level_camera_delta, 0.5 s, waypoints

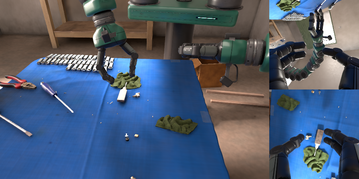R -46 293 502, 25 92 -31, -96 22 -15, 46, tips 0 -32 145, 12 31 147, -12 31 146. L 113 203 469, -92 11 39, -40 -38 -84, 34, tips 0 26 130, 12 -25 130, -12 -25 131. Camera 1088, -1 57 82, 100 2 0

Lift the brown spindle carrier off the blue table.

R487528504540528526501t500499500i500501499m500501500 L511499504532498490501t500501501i500499500m500499500
